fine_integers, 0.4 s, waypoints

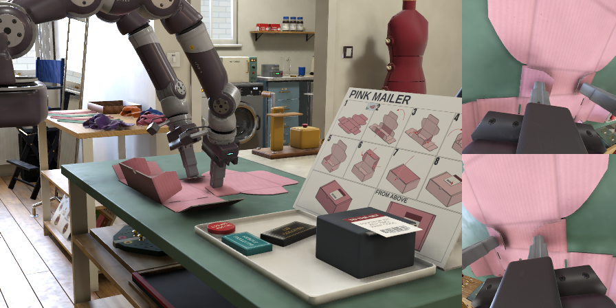R 538 -128 26, 7 35 -94, 9 -94 -34, 0. L 527 4 25, 13 -33 -93, 7 -94 34, 0. Base. Camera -55 -1428 357, 43 88 -18, 90 -44 0
53827,-12828,2579,-27860,-1165,-1148,0,52687,359,2548,27883,1352,1591,0,0,0,0

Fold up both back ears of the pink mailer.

53914,-13722,4025,-27846,-1162,-1169,0,52615,1372,3961,27868,1344,1620,0,13,12,-2
